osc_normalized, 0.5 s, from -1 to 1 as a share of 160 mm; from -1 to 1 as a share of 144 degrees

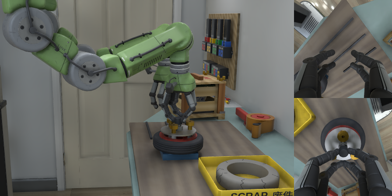R 504 8 130, 7 12 -99, -85 53 0, 15, tips 17 -14 144, 18 17 145, -18 4 144, -18 -4 144. L 488 227 117, 0 0 -100, 72 69 0, 40, tips 18 28 147, 18 -28 146, -18 -28 146, -18 28 146. Base. Camera 275 -1089 442, 11 97 -22, 99 -11 1

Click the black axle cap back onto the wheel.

[-0.003, -0.001, -0.078, 0.000, 0.000, 0.000, 0.99, 0.000, 0.000, 0.000, 0.000, 0.000, 0.000, 0.000, 0.000, 0.000, 0.000, 0.000, 0.000, 0.000, 0.000, 0.000, 0.000, 0.000, 0.000, 0.37, 0.000, 0.000, 0.000, 0.000, 0.000, 0.000, 0.000, 0.000, 0.000, 0.000, 0.000, 0.000, 0.000, 0.000, 0.000]
